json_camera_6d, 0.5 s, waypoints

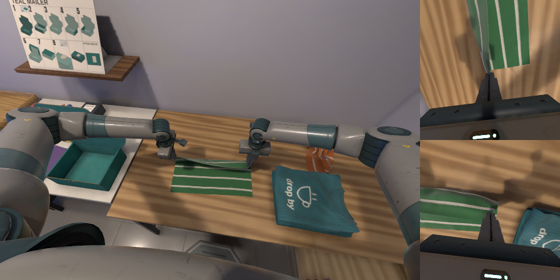R 195 119 834, 0 61 79, 99 9 -7, 2. L -189 87 858, 0 49 87, -11 87 -48, 2. Base. Head 10 52. Camera 1651, 0 -61 -79
{"right": {"position": [0.195, 0.119, 0.834], "rotation": [0.113, -0.785, 0.608, 0.994, 0.087, -0.073], "gripper": 0.002}, "left": {"position": [-0.189, 0.087, 0.858], "rotation": [0.994, 0.094, -0.055, -0.109, 0.869, -0.483], "gripper": 0.002}, "base": [0.000, 0.000, 0.000], "head": [0.174, 0.909]}

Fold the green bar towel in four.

{"right": {"position": [0.192, 0.168, 0.835], "rotation": [0.078, -0.805, 0.589, 0.997, 0.060, -0.050], "gripper": 0.001}, "left": {"position": [-0.191, 0.143, 0.854], "rotation": [0.997, 0.072, -0.039, -0.081, 0.941, -0.328], "gripper": 0.000}, "base": [0.000, 0.000, 0.000], "head": [0.174, 0.908]}
